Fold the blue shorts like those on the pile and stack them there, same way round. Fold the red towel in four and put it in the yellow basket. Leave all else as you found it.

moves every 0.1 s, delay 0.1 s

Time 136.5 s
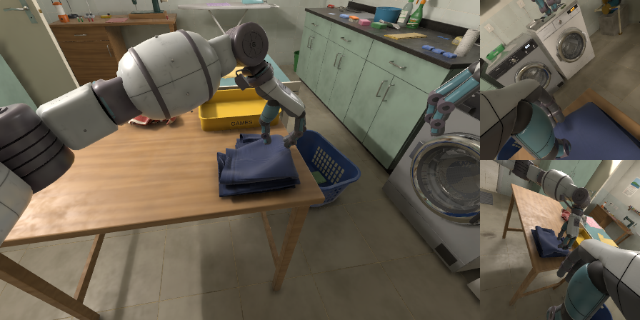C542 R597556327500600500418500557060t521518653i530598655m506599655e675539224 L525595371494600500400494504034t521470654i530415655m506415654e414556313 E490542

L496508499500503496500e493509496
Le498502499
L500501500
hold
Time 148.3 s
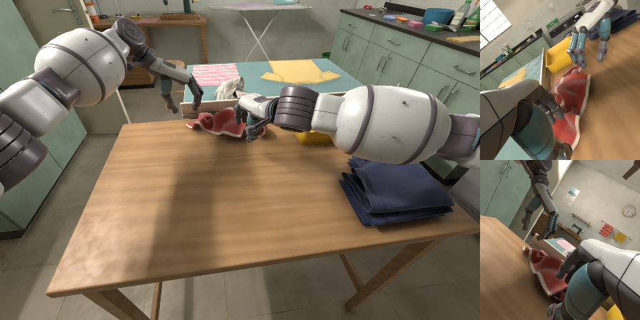C542 R503600395483591537461459583051t521522653i530594655m506594655e631561310 L450598424506600501404506473048t521476653i530408654m506408654e405553310 E490542

R499504502 L501504504
hold
hold
hold
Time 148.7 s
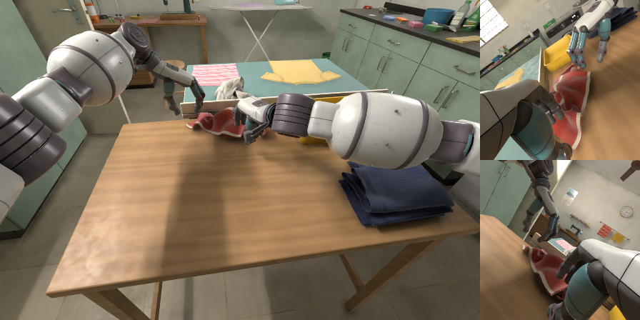C542 R502602396482591538462458582051t521522653i530594655m506594655e630563310 L451600426505600501403505475048t521476653i530408654m506408654e412552313 E490542

R500503500501500501500 L500502500
R500506500502500501500 L500504499500501500500
R500509500503500501500 L500507499
R500511500504500502500 L501509499500501500500
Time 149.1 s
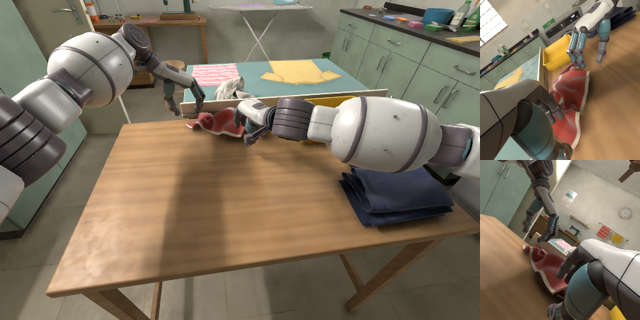C542 R502603396482590540462456582051t521522653i530594655m506594655e630565310 L451601426505600501403505475048t521476653i530408654m506408654e412553313 E490542

R501513500505500502500 L501511499500502500500
R501512500505501502500 L501511499
R500509501504501502500 L501510499500501500500
R499505502503500501500 L500509499
